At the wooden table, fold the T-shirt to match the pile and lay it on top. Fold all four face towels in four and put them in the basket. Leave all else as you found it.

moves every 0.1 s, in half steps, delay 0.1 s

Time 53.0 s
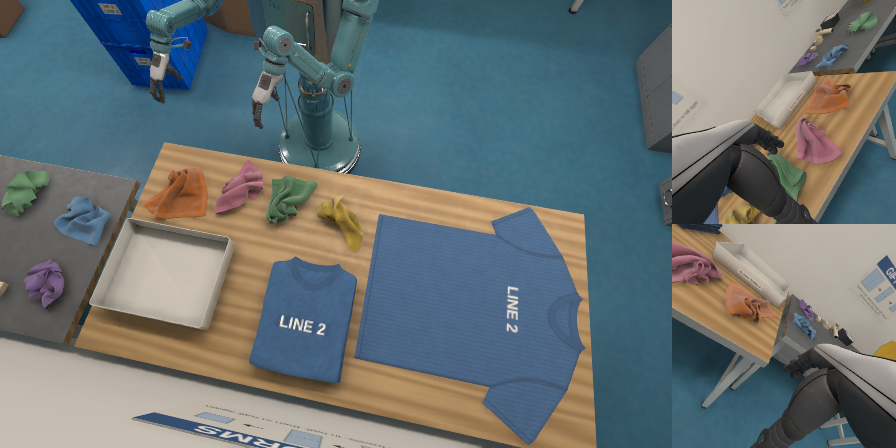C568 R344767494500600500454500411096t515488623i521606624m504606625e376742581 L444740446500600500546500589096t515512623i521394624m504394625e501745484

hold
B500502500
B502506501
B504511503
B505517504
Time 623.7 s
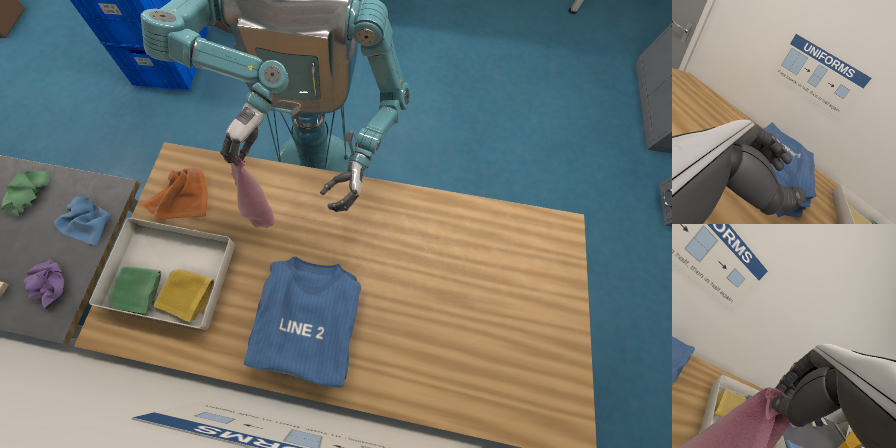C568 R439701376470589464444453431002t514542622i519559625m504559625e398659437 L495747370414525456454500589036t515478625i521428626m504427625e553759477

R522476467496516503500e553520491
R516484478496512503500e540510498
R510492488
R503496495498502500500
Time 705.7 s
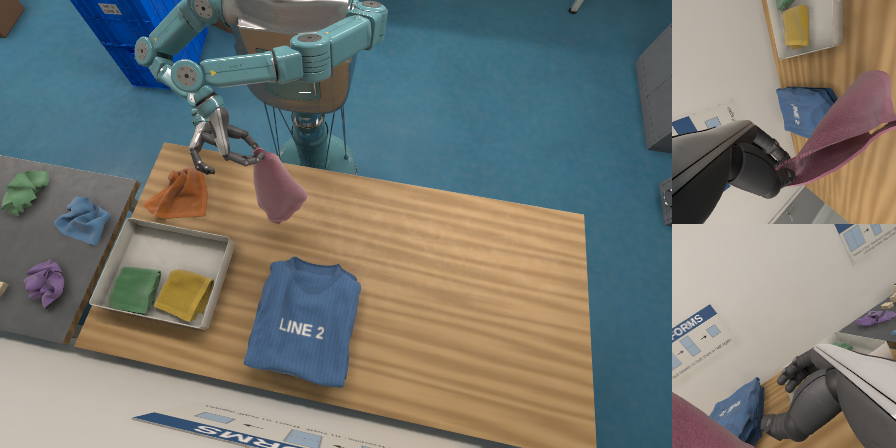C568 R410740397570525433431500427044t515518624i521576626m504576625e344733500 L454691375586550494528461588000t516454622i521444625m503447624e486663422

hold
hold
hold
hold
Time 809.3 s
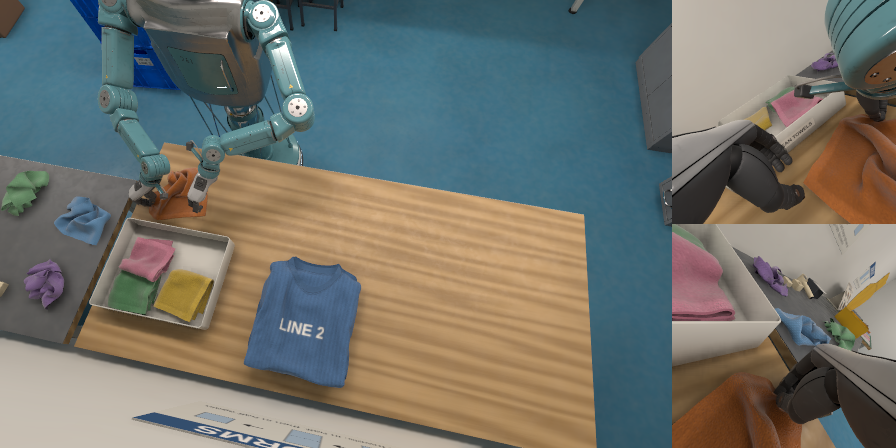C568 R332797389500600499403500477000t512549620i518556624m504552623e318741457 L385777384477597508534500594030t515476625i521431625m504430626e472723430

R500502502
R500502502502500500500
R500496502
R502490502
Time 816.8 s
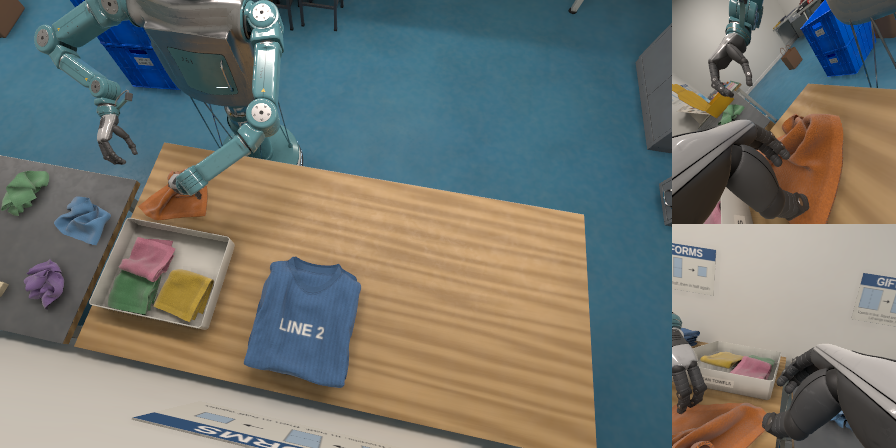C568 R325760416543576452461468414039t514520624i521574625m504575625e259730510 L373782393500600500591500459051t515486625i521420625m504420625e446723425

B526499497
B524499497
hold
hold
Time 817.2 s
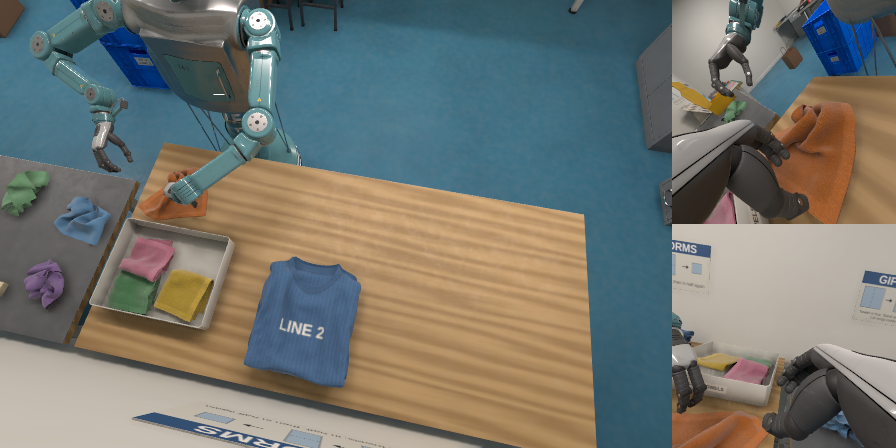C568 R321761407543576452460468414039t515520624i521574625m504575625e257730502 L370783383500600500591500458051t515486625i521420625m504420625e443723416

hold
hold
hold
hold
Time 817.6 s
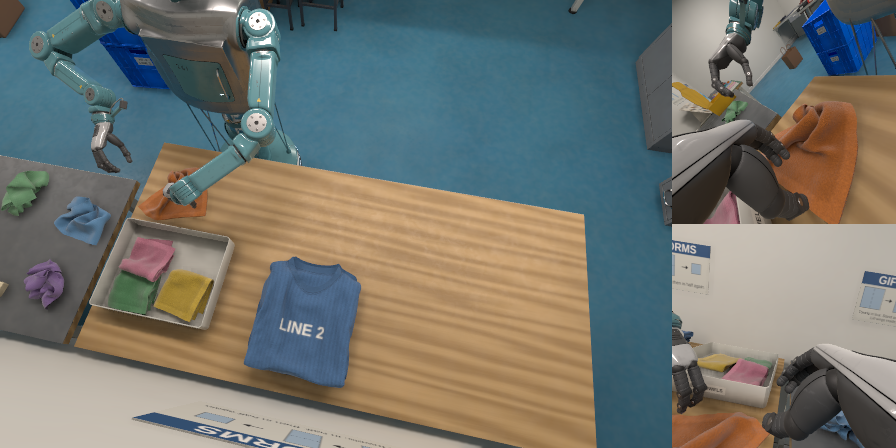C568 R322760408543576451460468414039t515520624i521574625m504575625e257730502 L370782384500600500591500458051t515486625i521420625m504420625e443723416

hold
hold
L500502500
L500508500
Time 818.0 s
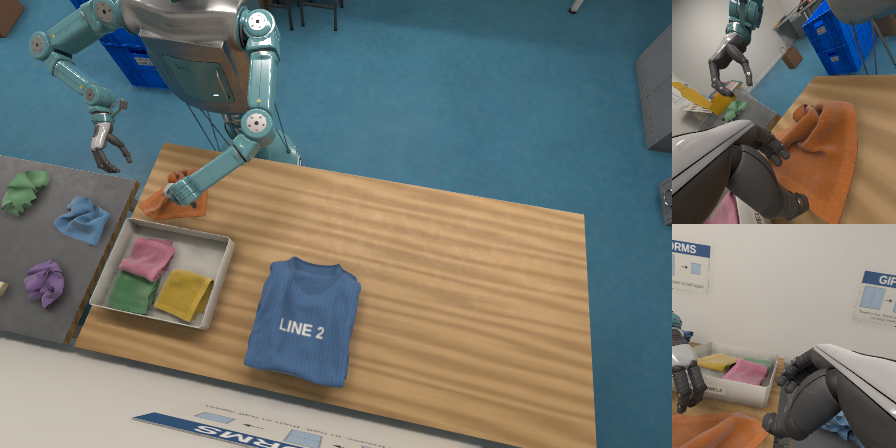C568 R322760408543576451460468414039t515520624i521574625m504575625e257730502 L370782384500600500591500458051t515486625i521420625m504420625e443723416

L500518502
L500530502
L502538502
L502536502
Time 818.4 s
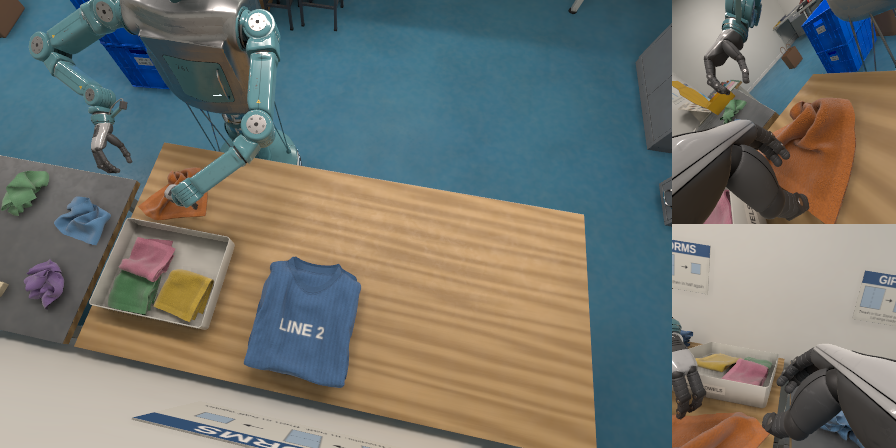C568 R322760408543576451460468414039t515520624i521574625m504575625e257730502 L370786384500600500591500458051t515486625i521420625m504420625e443725417

L500532502
L500524500500498498500
L500518502
L500510500500500500500
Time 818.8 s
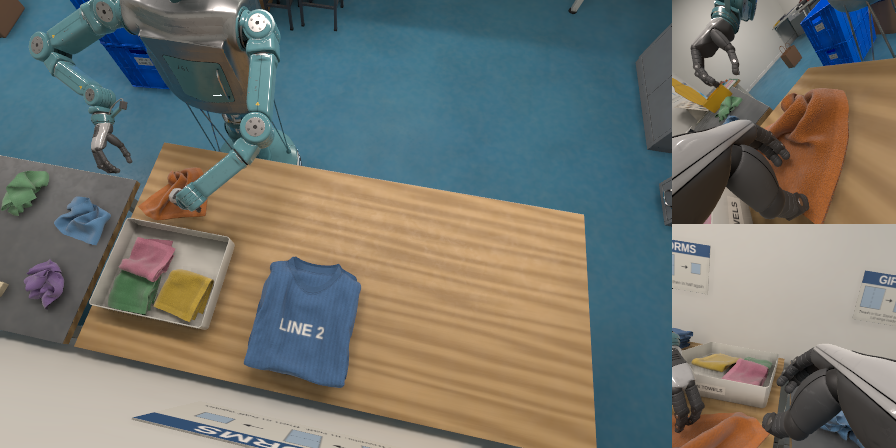C568 R322760408543576451460468414039t515520624i521574625m504575625e257730502 L370793384500600500591500459051t515486625i521420625m504420625e441728418

hold
hold
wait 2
L500502500
L500506500
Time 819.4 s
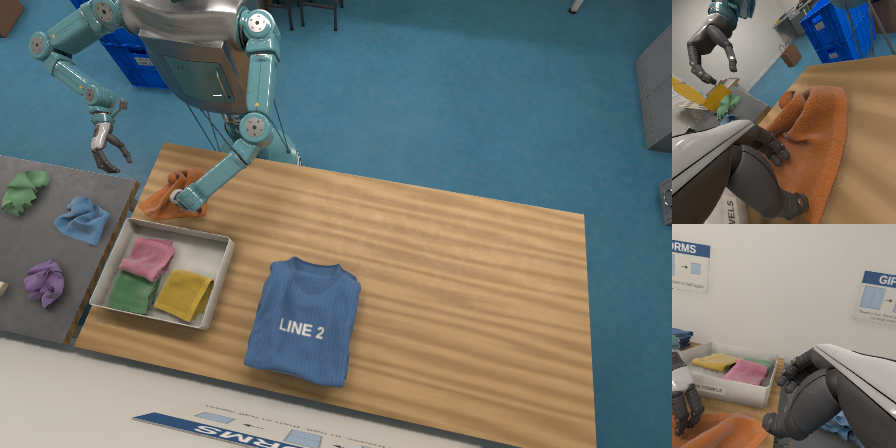C568 R322760408543576451460468414039t515520624i521574625m504575625e257730502 L370794384500600500591500459051t515486625i521420625m504420625e440729418

L500508500
L500510500
L500510502
L500510502
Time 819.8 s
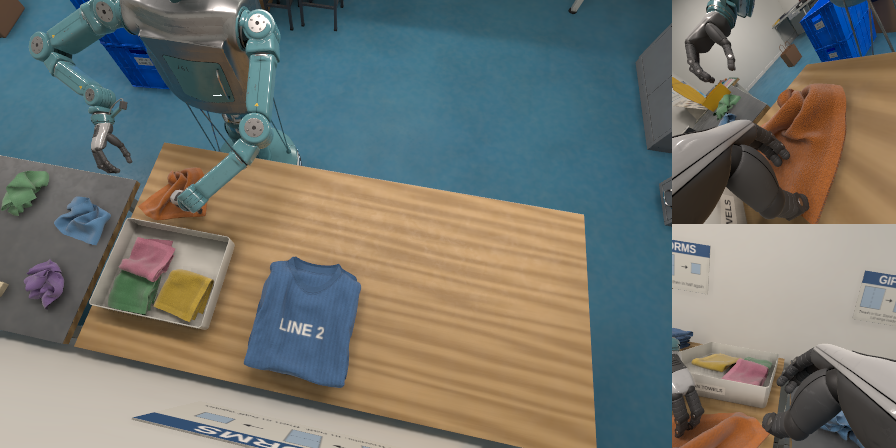C568 R322760408543576451460468414039t515520624i521574625m504575625e257730502 L370795384500600500591500459051t515486625i521420625m504420625e440730418

L500508502
L500510502
L500500500
hold
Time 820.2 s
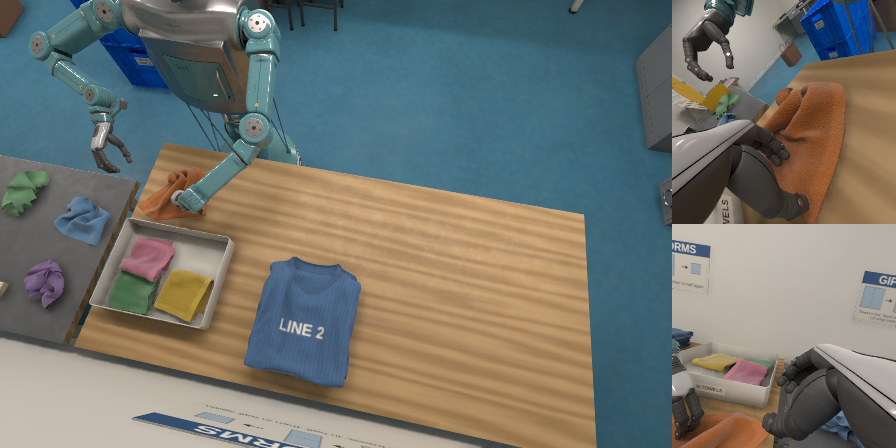C568 R322760408543576451460468414039t515520624i521574625m504575625e257730502 L370796384500600500591500459051t515487625i521421625m504420625e440730419

Li500499500
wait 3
L500502502
L500506502m500499500
hold
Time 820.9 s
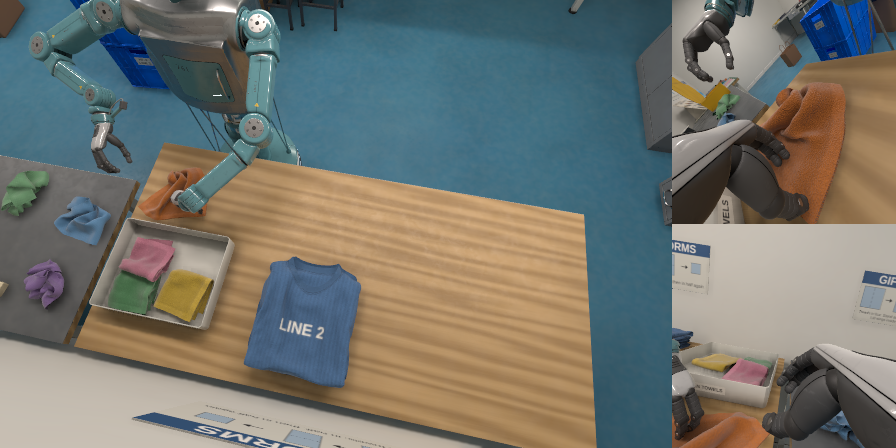C568 R322760408543576451460468414039t515520624i521574625m504575625e257730502 L370796385500600500591500459051t515486625i521420625m504420625e440730419

L502508500t501500499
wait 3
Lt501500501
Li499500500m500499501
hold
hold
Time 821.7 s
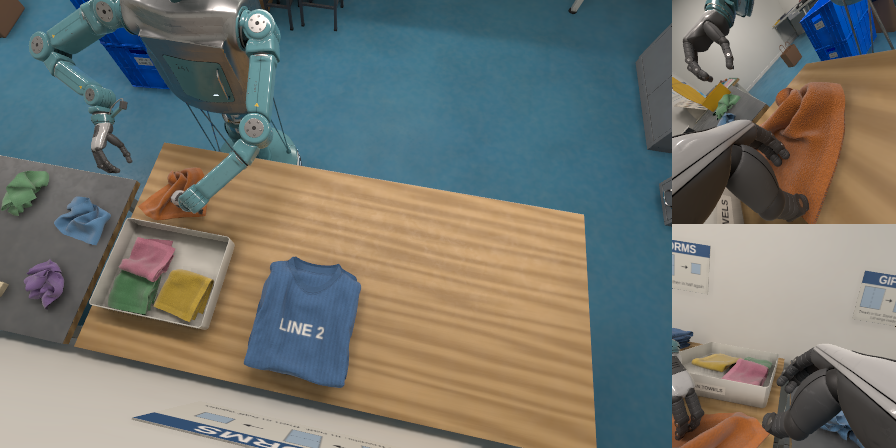C568 R322760408543576451460468414039t515520624i521574625m504575625e257730502 L370796385500600500591500459052t515487624i521420625m504420625e440730419

hold
Lt500498500i500501500m500501500
Lt501489499i500507499m500504499
L500510500t501480497i500513499m500507499
Lt502477496i500514498m500508499
L502508502t502479495i500514498m500508499
Lt501490498i500509498m500507499
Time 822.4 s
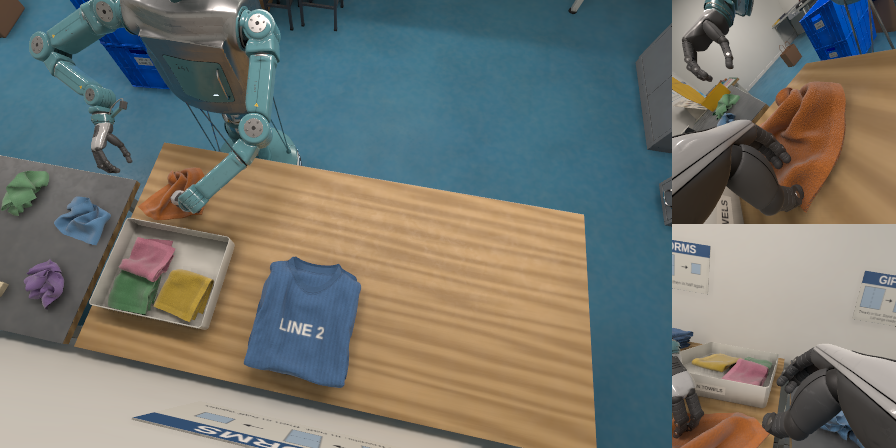C568 R322760408543576451460468414039t515520624i521574625m504575625e257730502 L370797385500600500591500459028t516471622i520429624m504426624e439730419

L504506499t500498500i500504499m500504500
L502506500t499507503i500498501m500499501
L502506498t498515504i501492502m500495502
Lt498518503i501490502m500494502
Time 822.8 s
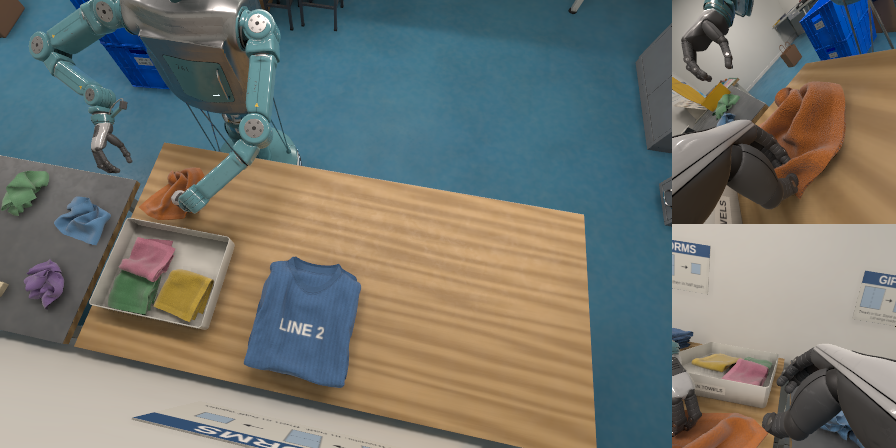C568 R322760408543576451460468414039t515520624i521574625m504575625e257730502 L370797385500600500591500459013t517463621i520437623m504433623e440731419

L502508500t499517503i501489502m500493502
Lt499515502i500491502m500494502
Lt500512501i500493501
L504510499t500510501m500496501
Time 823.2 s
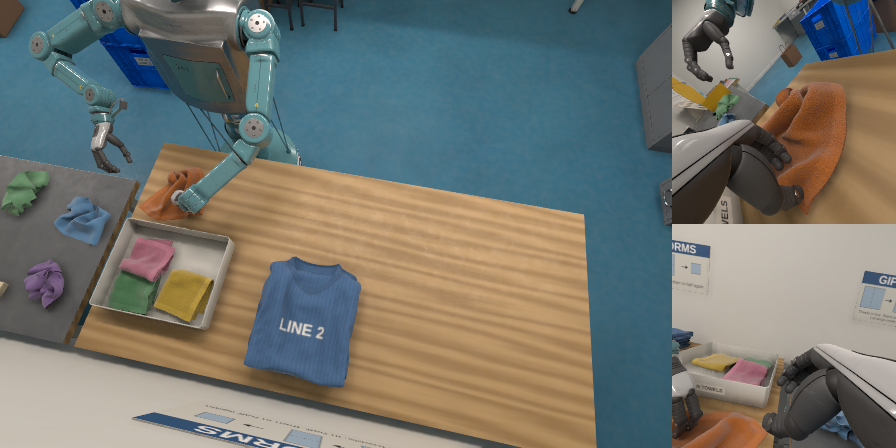C568 R322760408543576451460468414039t515520624i521574625m504575625e257730502 L370796385499600500591500459035t515477624i521427625m504427625e440730419

Lt500499500i500499500m500499500
L502510500t501489499i500506499m500502499
Lt502478496i500513498m500506499
L502508500t503468491i499520495m500510497
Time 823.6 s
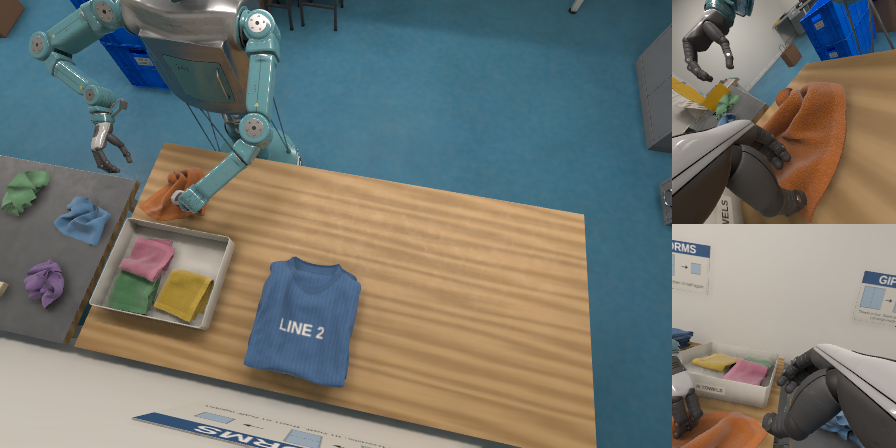C568 R322760408543576451460468414039t515520624i521574625m504575625e257730502 L370796385500600500591500459040t515481624i521425625m504426625e440730419

Lt503471490i499518495m500510498
L502506500t502483494m500507499
L502506500t500496500i500505500m500503501
L502508500t499501502i500502501m500500502
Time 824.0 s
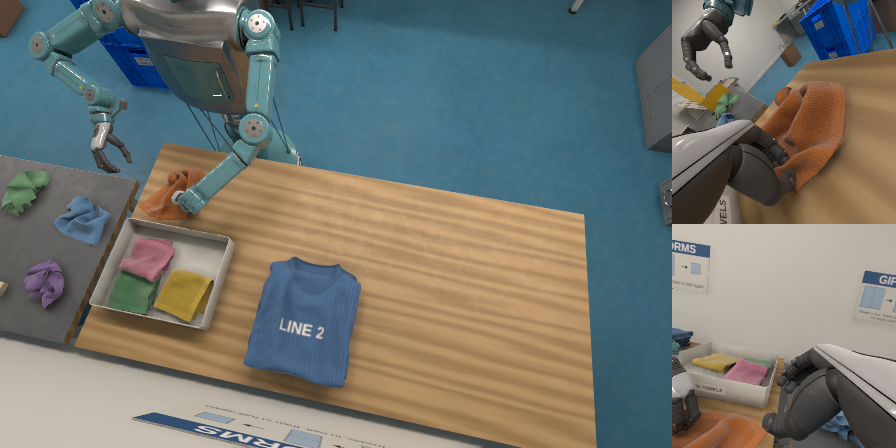C568 R322760408543576451460468414039t515520624i521574625m504575625e257730502 L370797385500600500591500459003t517457619i520440622m504436622e439731419

Lt499504502i500500501
L502510500t499504502m500500501
L502512500500498498500t499504502
L502510500t499507502i500497501m500498501
Lt499511503i501494502m500496502
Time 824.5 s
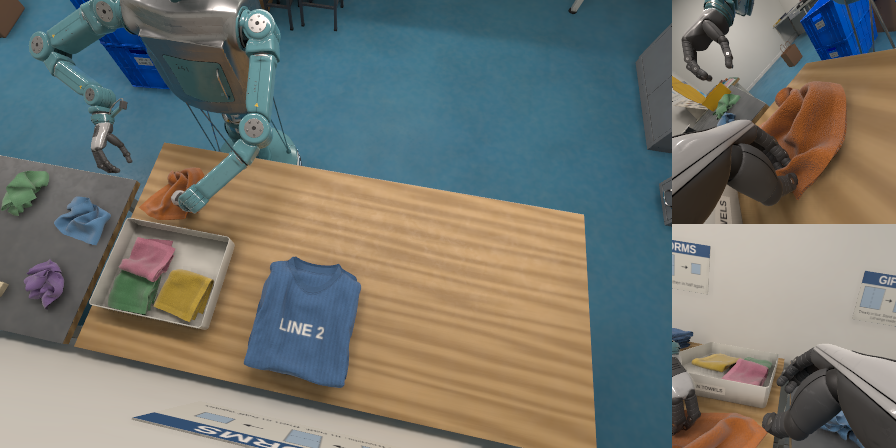C568 R322760408543576451460468414039t515520624i521574625m504575625e257730502 L370797385499600500591500459006t516460622i520441623m504438624e439731419

Lt499513503i501492502m500495502
L504510499t499513502i501492502m500495502
Lt499513502i500492502m500495502
L504510499t499512502i500493502m500495502
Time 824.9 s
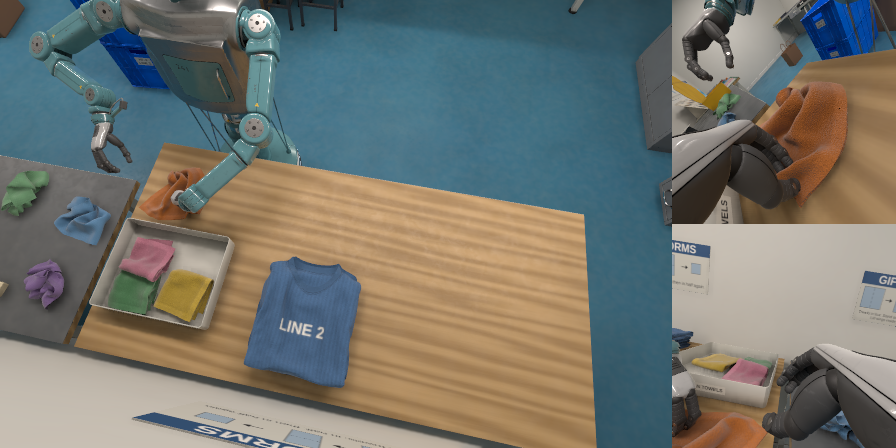C568 R322760408543576451460468414039t515520624i521574625m504575625e257730502 L370797385500600500591500460018t515468623i521436624m504435624e440730419

Lt500511502
Li500494501m500495501
hold
hold
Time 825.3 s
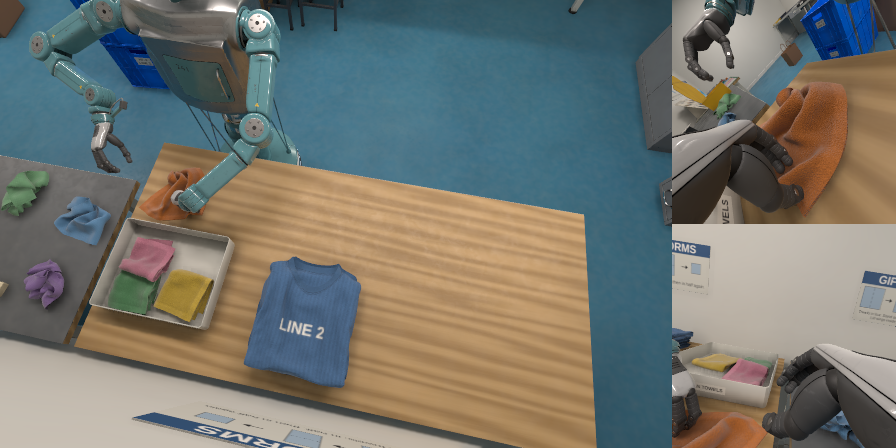C568 R322760408543576451460468414039t515520624i521574625m504575625e257730502 L370796385500600500591500460028t515475625i521432626m504432625e440730419

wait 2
Lt501500500i501500500m500499500
L502510500t501490498i500506499m500503499
Lt502479494i500513496m500506498
L502508502t503469489i499520494m500510497
Lt503473489i499518494m500509497
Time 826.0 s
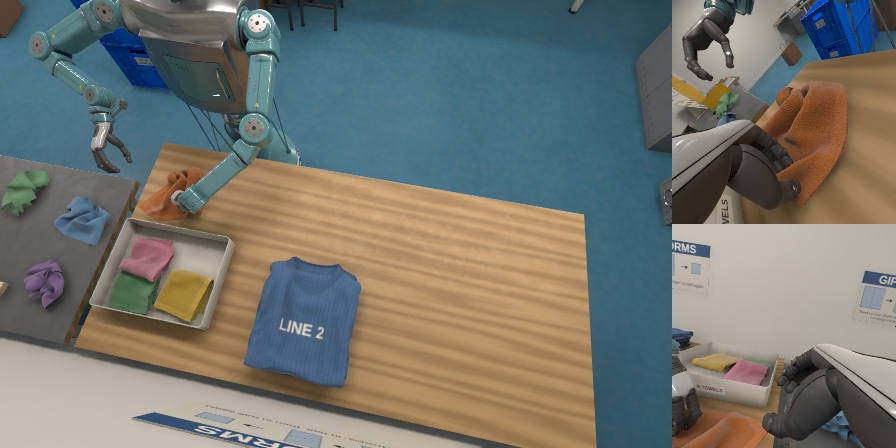C568 R322760408543576451460468414039t515520624i521574625m504575625e257730502 L370797385500600500591500459011t516463622i521439624m504435624e440730419

Lt502483492m500507498
L502506500t502485494m500505499
Lt501487495i500510496
Lt501491497i500508498m500503500
L502508498t500496499i500505499m500502500
Lt500497500
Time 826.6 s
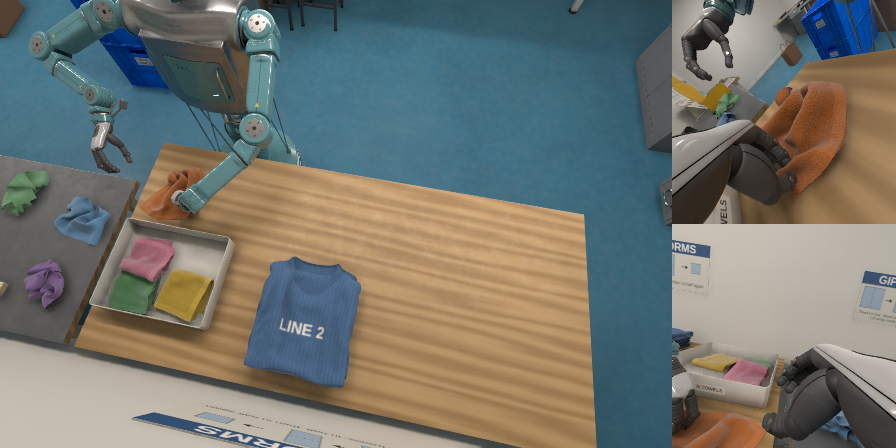C568 R322760408543576451460468414039t515520624i521574625m504575625e257730502 L370797385500600500591500460003t517458621i521442624m504439623e440731419

L504508499t500498500i500504499m500501500
Lt500493498i499507498m500503500
Lt501486494i499511496m500505498
L502508500t502480491i499515494m500507497
Lt502478490i499517493m500508497
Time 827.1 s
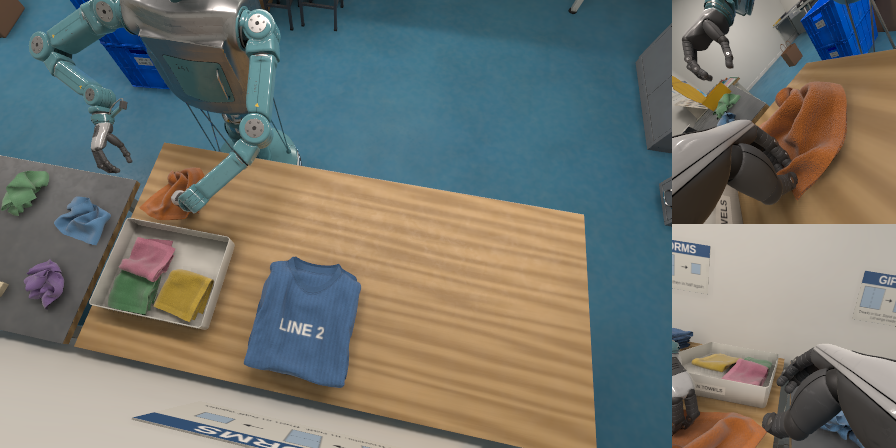C568 R322760408543576451460468414039t515520624i521574625m504575625e257730502 L370797385500600500591500459002t516459621i521442624m504441623e440731419

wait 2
L502506498t503477489i500518493m501508497
hold
Lm501509497
Li500519492
Lt503476488
L504508499
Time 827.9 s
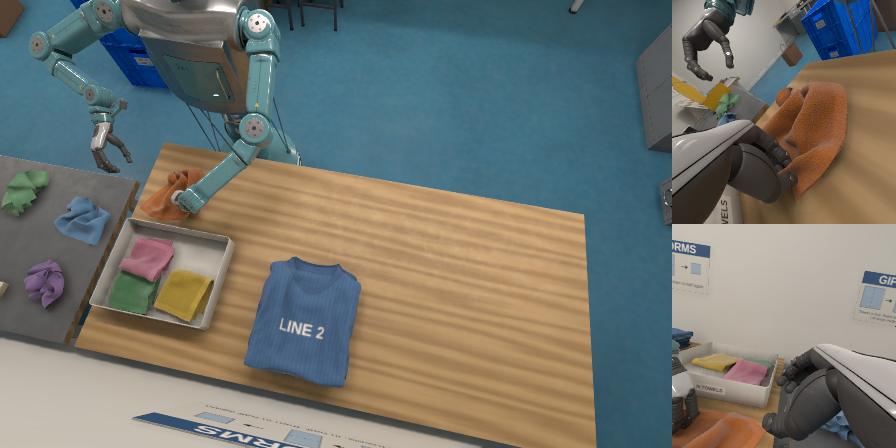C568 R322760408543576451460468414039t515520624i521574625m504575625e257730502 L370797385500600500591500459001t517459622i523443625m504442624e440730419

Lt501475488m500509496
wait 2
L502500502
L502492502
L502476502m501509496
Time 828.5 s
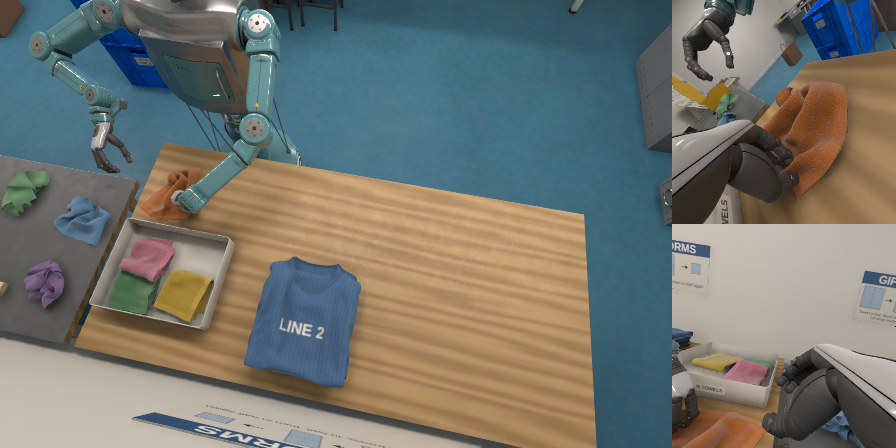C568 R322760408543576451460468414039t515520624i521574625m504575625e257730502 L370796385500600500591500460001t519459622i525443625m504442624e440730419

L500462502
L501454504
L501452504500502500500
L500448502
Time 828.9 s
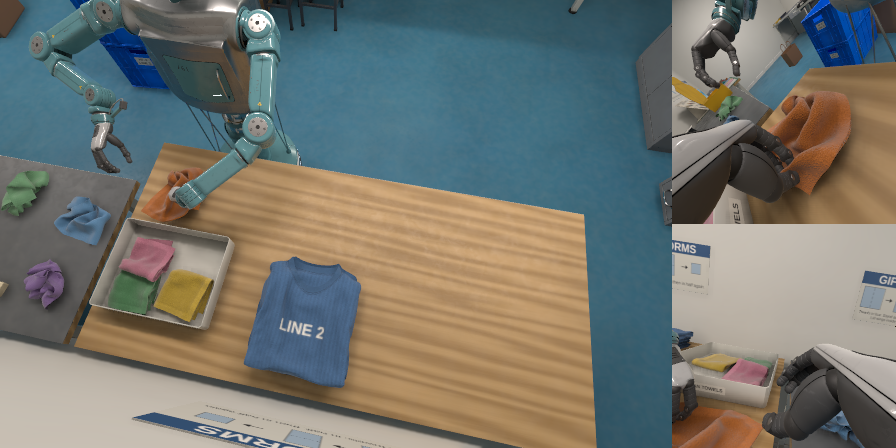C568 R322760408543576451460468414039t515520624i521574625m504575625e257730502 L370790385500600500591500459001t519459622i526443625m505443624e443728418

R500500500500500498500 L501446504500498500500
R500500500499500494500 L501442504502492502500e527470493
R498498500498500490500 L501438504503486505500e533470493
R498498500498500490500 L501430504501484506500
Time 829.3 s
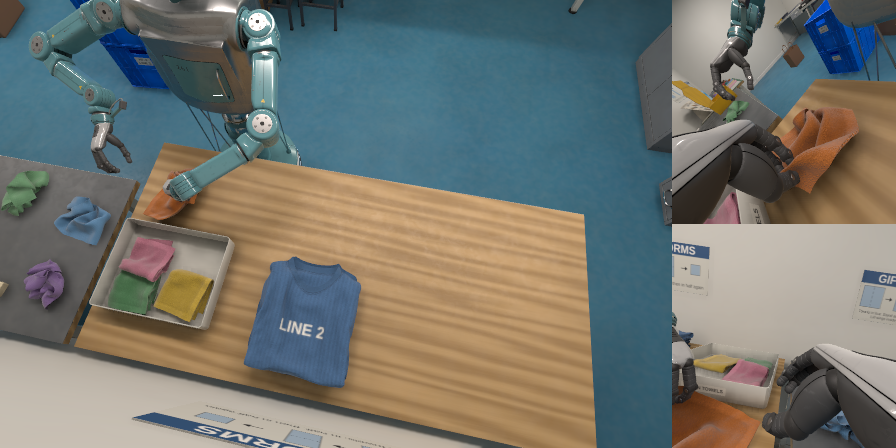C568 R322760408544575451459468414039t515520624i521574625m504575625e257730502 L370778386500600500592500461001t519459622i526443625m505443624e448722416

R498496500498498490500 L501424506501484506500
R498494500498498488500 L501422506503482505500t500474488
R498492500498500488500 L503422504503482505500
R500492500498500488500 L503420504501484506500i494519492e526462499
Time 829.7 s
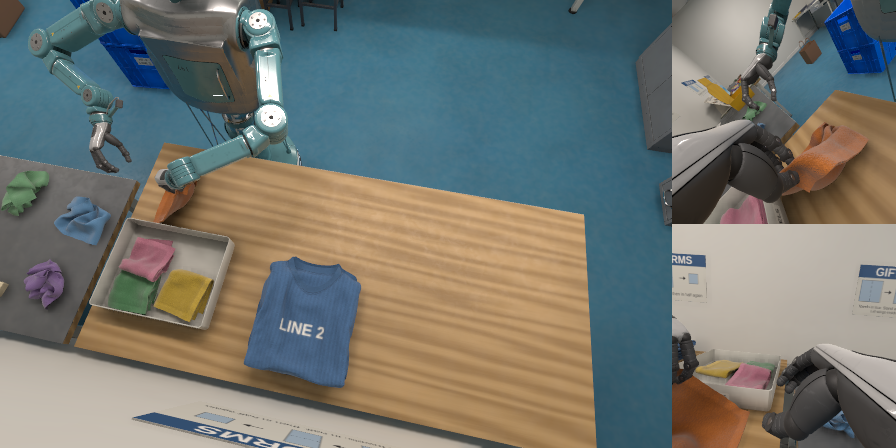C568 R321759408551571450458470414039t515520624i521574625m504575625e256729504 L370762387496600501596504473001t519459622i526443625m505443624e455716415

R500492500498500488500 L501422504501484506500m500510496e524460499
R498492500499502486500 L500426502501482506500t501474487i495520491e520464500
R498492500501502484500 L502432502501480506500i498521491e523468502
R502492500502504479500 L504432499499476506500
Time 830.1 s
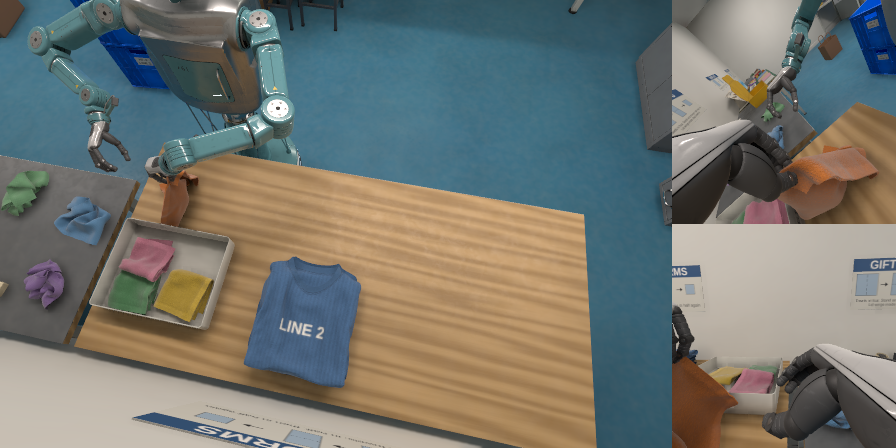C568 R322757408557565449455473415039t515520624i521574625m504575625e256728506 L370746388491600500599508486001t516458623i520442625m504443625e460708415

R506492499502508477500 L506434499497472507500t503473487
R510492498503508475500 L506436499497472507500m500509495
R512492498503508475500 L507438496497472507500
R514492497505508475500 L509440496497472507500i491518492
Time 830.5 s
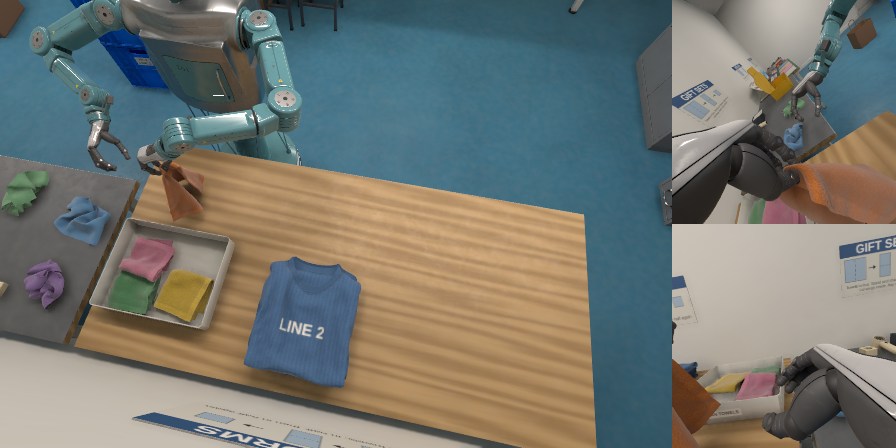C568 R323755408564556448447483417039t515520624i521574625m504575625e256730507 L371732388487599497599513505000t519459623i529445625m504445624e466701416

R516490497503510475500 L511442496495472507500t500472486m501508497
R520490496503510475500 L509442496495472507500e518458511
R520490496501508475500 L509444496495472505500
R522490498496508480500 L509446494495472503500m501508496
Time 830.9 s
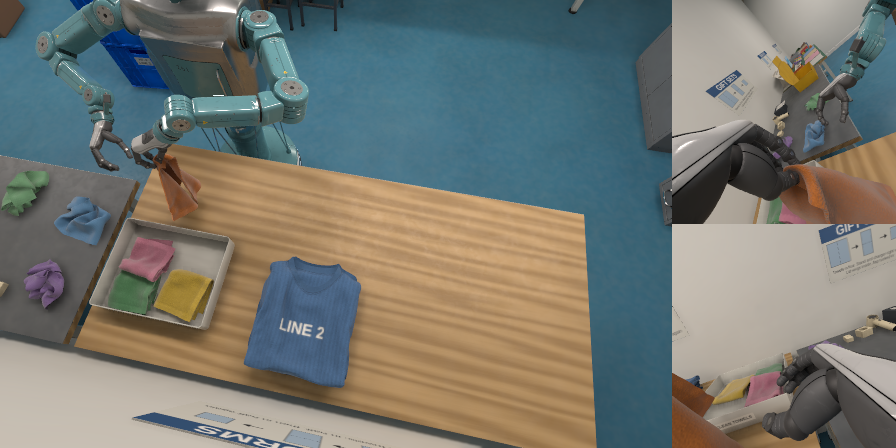C568 R326752407570545445440496420039t515520624i521574625m504575625e258734506 L373719387484598491595518525000t518459623i529445625m504446624e470694418

R522490500493508487500 L509448494495472503500t501471486
R526488499490508490500e521536494 L509448494494472501500
R528488498490508490500 L509448492494472501500
R529490500492508489500 L507456493496474501500i491519491
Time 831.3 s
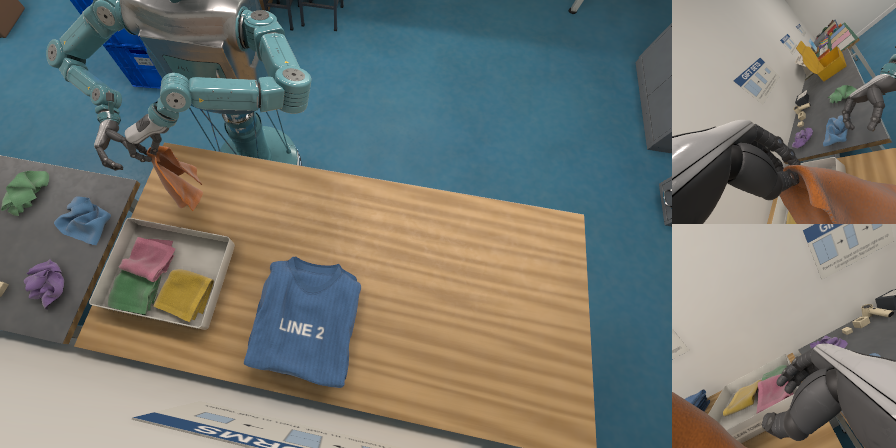C568 R331749406571534439435500424039t515520624i521574625m504575625e262741505 L375708385484597483588522543000t518458623i529445625m505445624e472686420

R527490501492506491500 L505462493496478501500m500509495
R520492500495504493500 L505472495496482501500
R514494499495504495500 L504480497496488501500i497522490m500509496
L502490498498494500500
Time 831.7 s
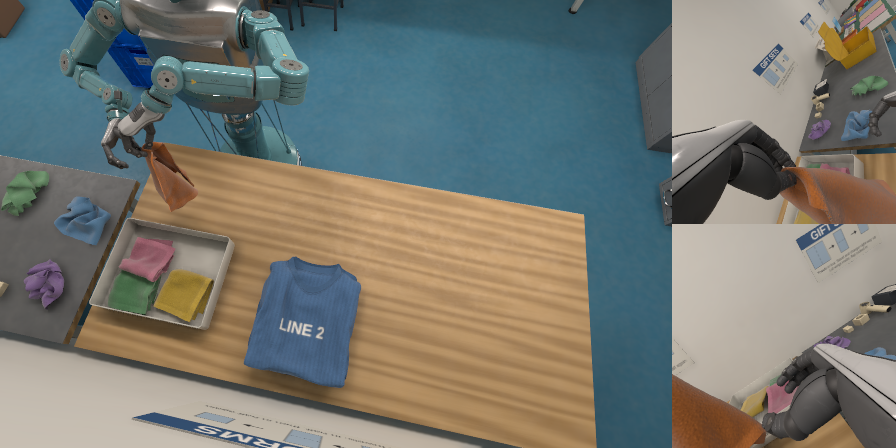C568 R337747406571526434432500427039t515520624i521574625m504575625e268749504 L377699383487597478579524557000t514457623i521443626m504446624e471680421

hold
L500500500
hold
hold
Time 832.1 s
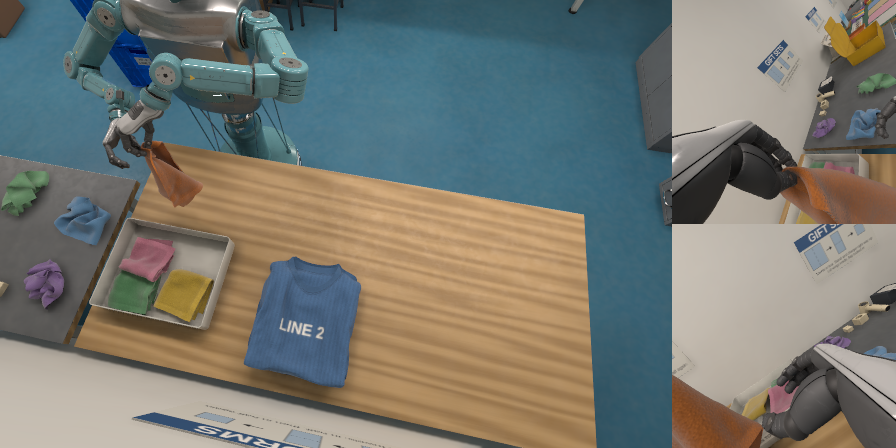C568 R338747406570524433431500428039t515520624i521574625m504575625e269751504 L377698383487596477577524558000t515458623i523444626m503445625e471679421

hold
hold
hold
hold
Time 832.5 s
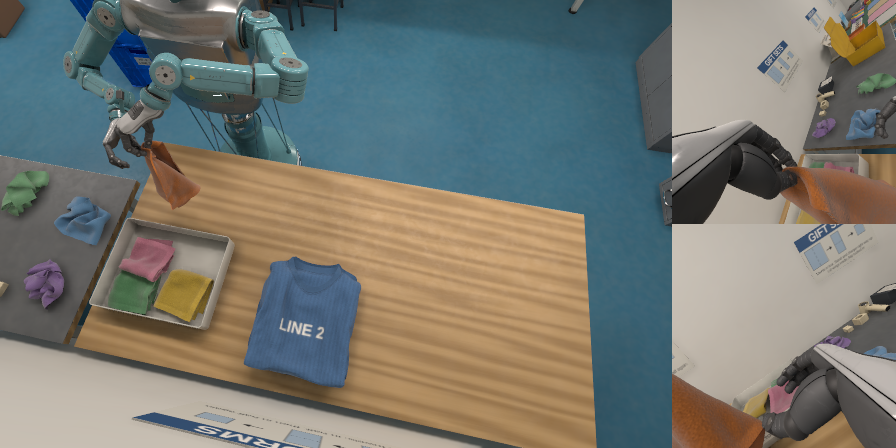C568 R338747406570524433431500428039t515520624i521574625m504575625e269751504 L377698383487596477577524558000t515458623i523444626m503445625e471679421

hold
hold
hold
hold
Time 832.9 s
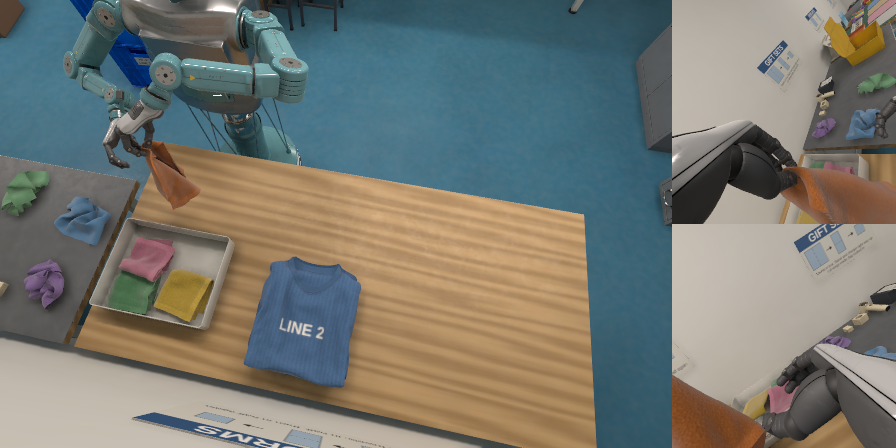C568 R338747406570524433431500428039t515520624i521574625m504575625e269751504 L377698383487596477577524558000t515458623i523444626m503445625e471679421

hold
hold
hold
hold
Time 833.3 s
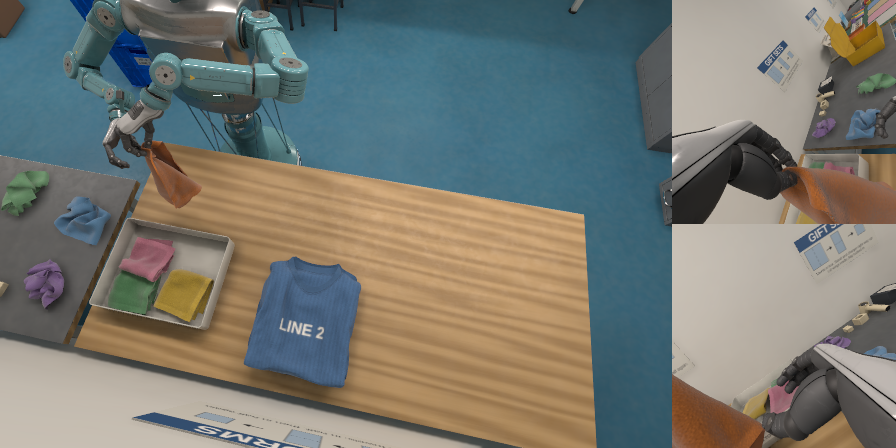C568 R338747406570524433431500428039t515520624i521574625m504575625e269751504 L377698383487596477577524558000t515458623i523444626m503445625e471679421

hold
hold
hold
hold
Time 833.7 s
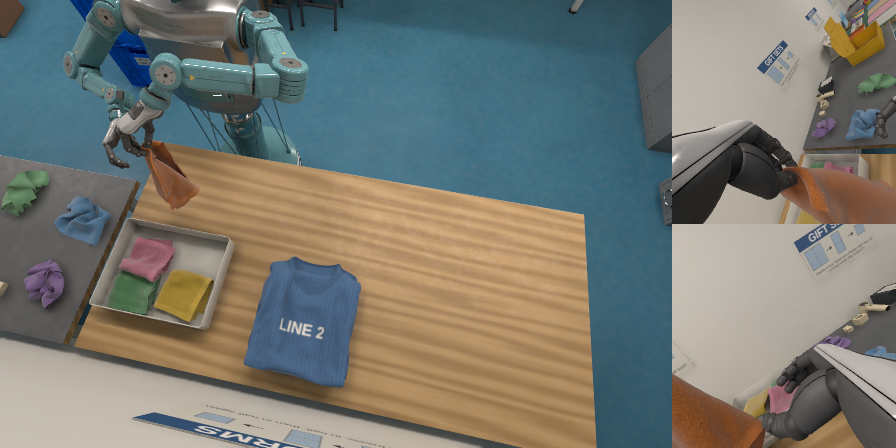C568 R338747406570524433431500428039t515520624i521574625m504575625e269751504 L377698383487596477577524558000t515458623i523444626m503445625e471679421

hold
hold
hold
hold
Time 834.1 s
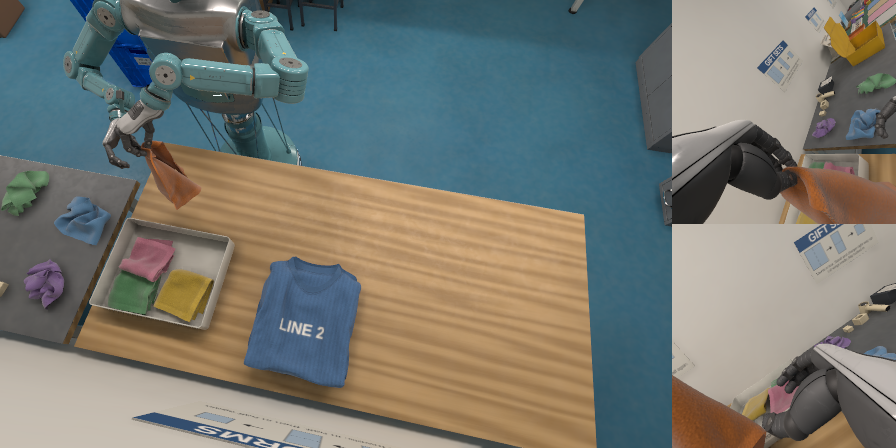C568 R338747406570524433431500428039t515520624i521574625m504575625e269751504 L377698383487596477577524558000t515458623i523444626m503445625e471679421

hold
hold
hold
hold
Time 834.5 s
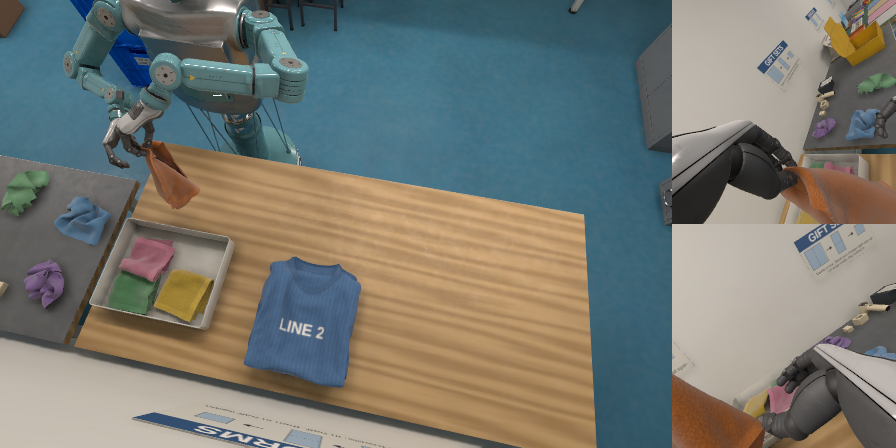C568 R338747406570524433431500428039t515520624i521574625m504575625e269751504 L377698383487596477577524558000t515458623i523444626m503445625e471679421

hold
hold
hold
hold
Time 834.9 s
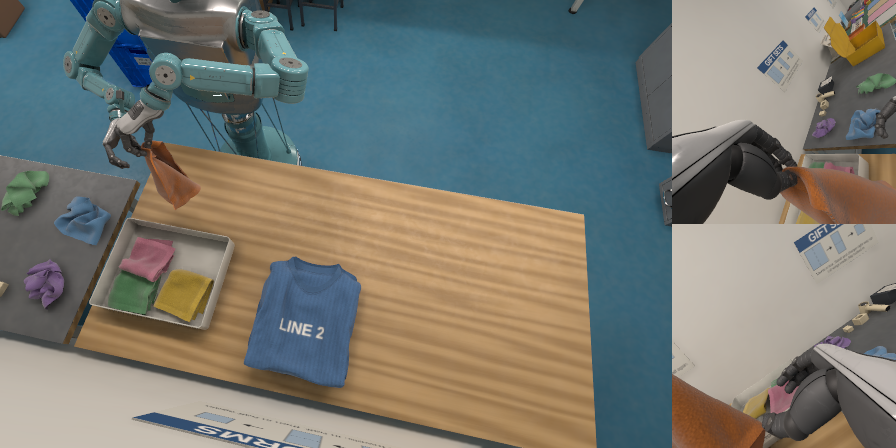C568 R338747406570524433431500428039t515520624i521574625m504575625e269751504 L377698383487596477577524558000t515458623i523444626m503445625e471679421

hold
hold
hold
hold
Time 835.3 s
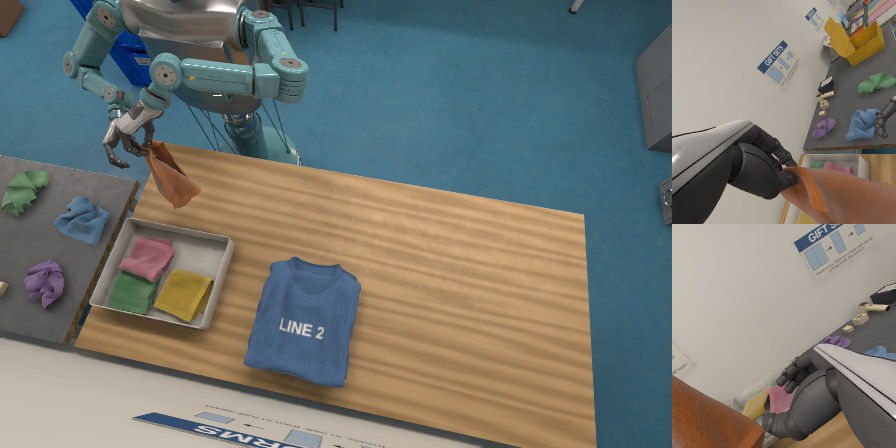C568 R338747406570524433431500428039t515520624i521574625m504575625e269751504 L377698383487596477577524558000t515458623i523444626m503445625e471679421

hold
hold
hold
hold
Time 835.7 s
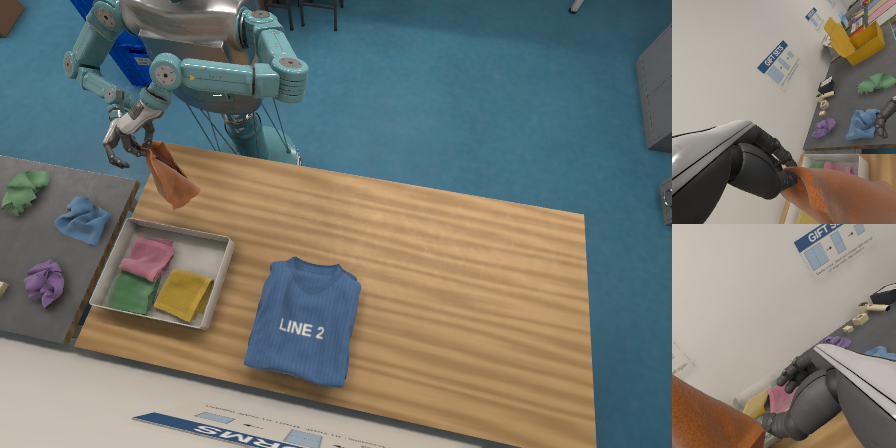C568 R338747406570524433431500428039t515520624i521574625m504575625e269751504 L377698383487596477577524558000t515458623i523444626m503445625e471679421

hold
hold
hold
L500500500500494500500
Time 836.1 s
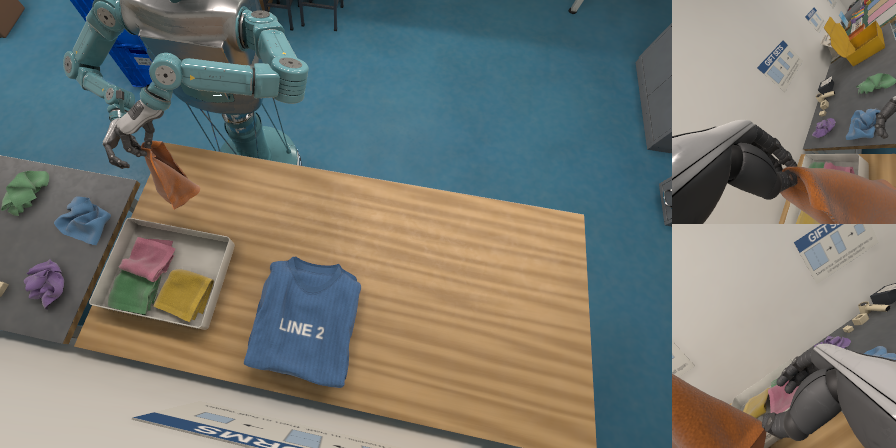C568 R338747406570524433431500428039t515520624i521574625m504575625e269751504 L377698383487596477577524558000t515458623i523444626m503445625e471679421

L500500500502488502500
L498498500502482502500
L500498500502476500500
L498498500502474500500
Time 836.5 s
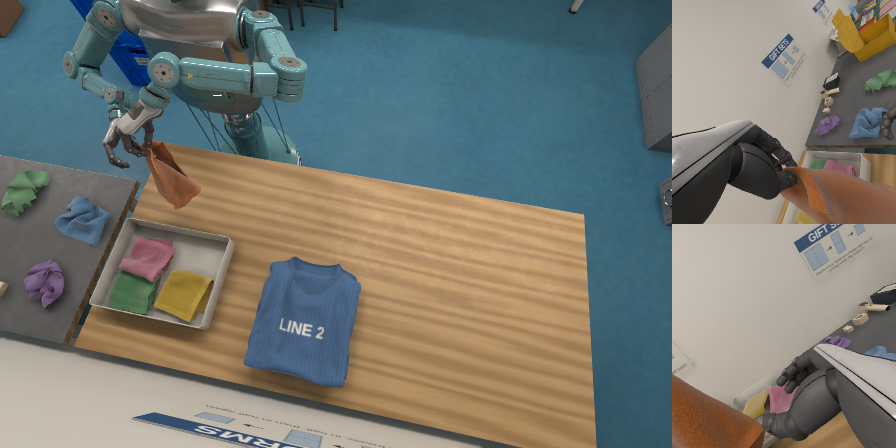C568 R338747406570524433431500428039t515520624i521574625m504575625e269751504 L377698383488597477572524565000t515458623i523444626m503445625e470678421

L498498498502474502500e482480502
L500498498502474502500
L500496498502472502500
L500498500504474501500
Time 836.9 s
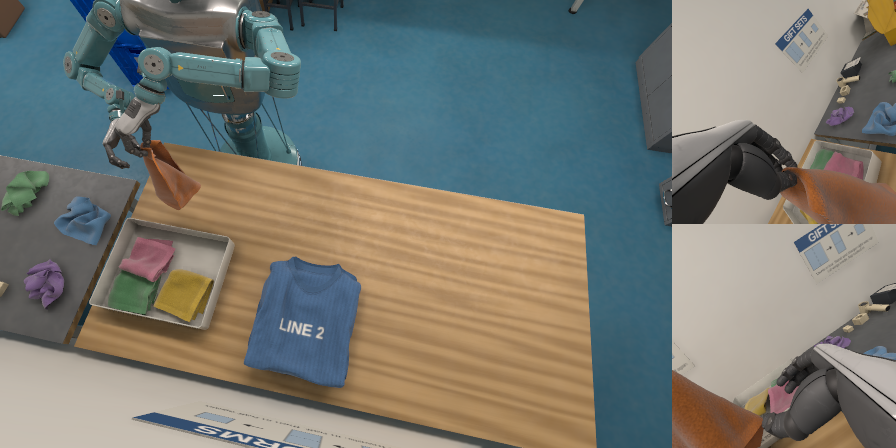C568 R338747406570524433431500428039t515520624i521574625m504575625e269751504 L377698383492597477558523578000t515458623i524444626m503445625e466675421

L498498500504474501500
L500498500502474500500
L500498498502474500500
L498498498502474502500
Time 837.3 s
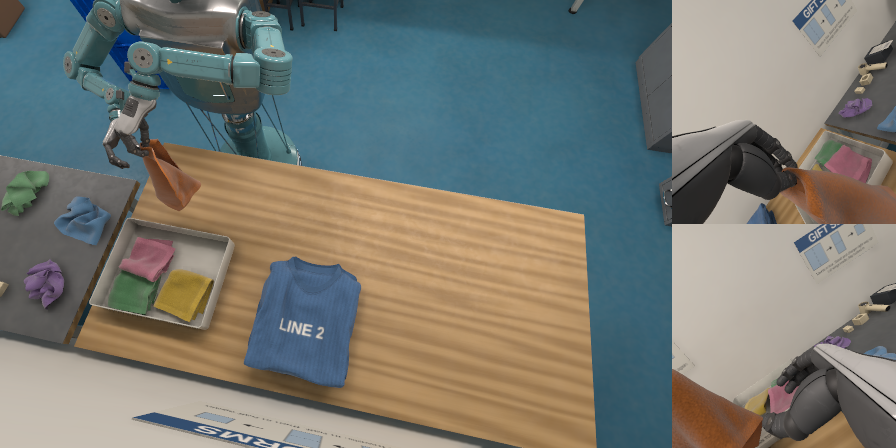C568 R338747406570524433431500428039t515520624i521574625m504575625e269751504 L377697383496597478542522588000t514458623i524445626m503445625e461672421

L498498498502472502500
L500498500502472502500
L500498500504474499500e470482504
L500498500504474499500
